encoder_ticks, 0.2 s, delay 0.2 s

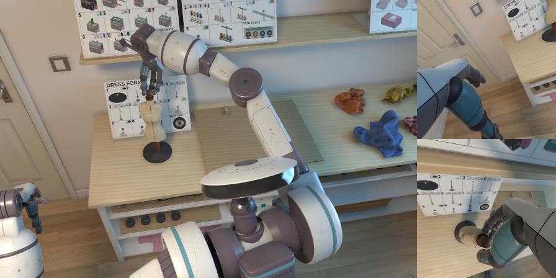R joints 144 2 -110 45 113 -97 90, 876 82 1203, -34 35 -87, 54 -69 -49, 37, tips 22 29 153, 33 87 155, 9 85 154. L joints 28 60 46 120 71 -103 7, 503 597 1105, 0 0 -100, -100 0 0, 119, tips 22 14 152, 30 -130 154, 6 -130 154. Torso joints 409. Base. Camera -305 301 2150, 63 -27 -73, -38 -92 1
3688,2065,795,2560,3334,941,3073,37,22,29,153,33,87,155,9,85,154,2362,2733,2568,3411,2860,872,2131,119,22,14,152,30,-130,154,6,-130,154,409,0,0,2048

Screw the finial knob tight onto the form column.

3665,2077,856,2565,3279,1025,2554,35,21,30,153,34,86,154,9,85,154,2361,2731,2568,3411,2859,872,2130,119,22,14,152,30,-130,154,6,-130,154,410,0,0,2048
